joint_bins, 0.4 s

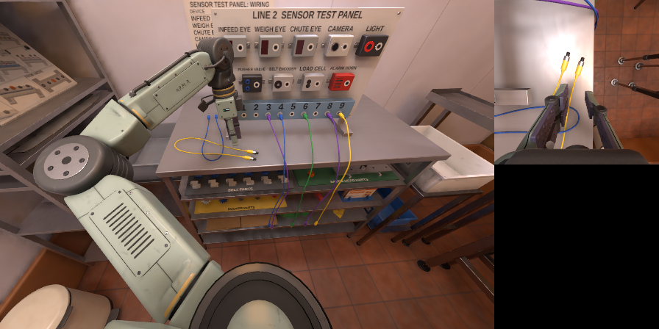R joints -69 106 72 93 -115 -103 46, 693 138 978, -1 -15 -99, -97 -23 5, 29. Torso joints 584. Base. Head 10 45. Camera 236 14 1316, 70 12 -71, 17 -99 0

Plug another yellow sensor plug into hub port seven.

134 119 124 142 131 132 161 62 129 128 128 128 128 128
